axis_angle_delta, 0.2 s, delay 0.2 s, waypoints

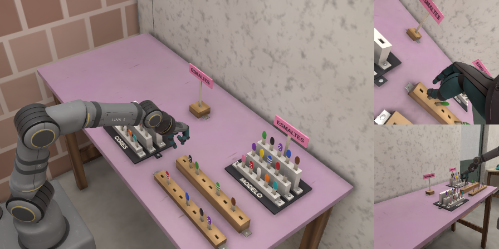R 533 -29 122, 2 -1 -100, 100 1 2, 8, tips 13 25 104, 13 54 106, 5 37 61. Base. Camera -12 -828 1046, 44 61 -66, 81 -58 0

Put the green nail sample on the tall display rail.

position: 1.4 -7.9 -0.7; rotation: 0.55 0.83 0.05 0.8; gripper: 0.8; thumb: 0.0 0.0 0.0; index: 0.0 0.0 0.0; middle: 0.0 0.0 0.1
base: 0.0 0.0 0.0
